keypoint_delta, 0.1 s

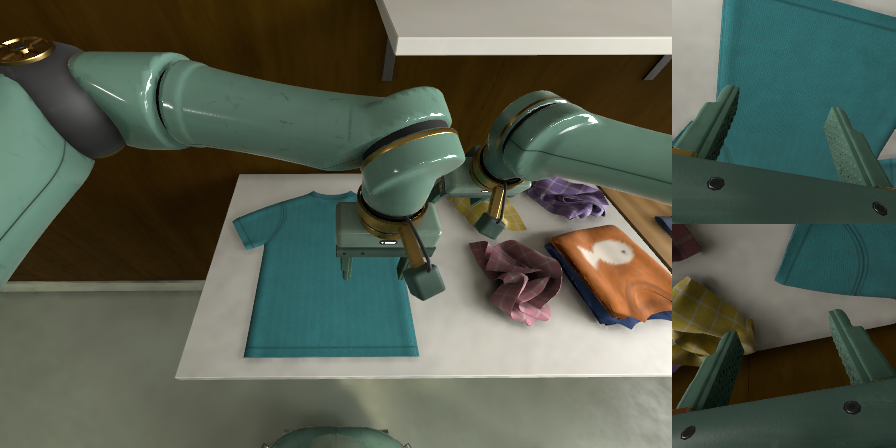R 216 358 338, 0 91 42, -100 0 0, 68. L 55 342 182, 0 100 0, -100 0 0, 68. Base. Head 0 52. Camera 1264, 0 79 61, 100 0 0

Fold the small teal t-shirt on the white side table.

R492520512493503494506503494 L518528481506500499493500499 B500500500
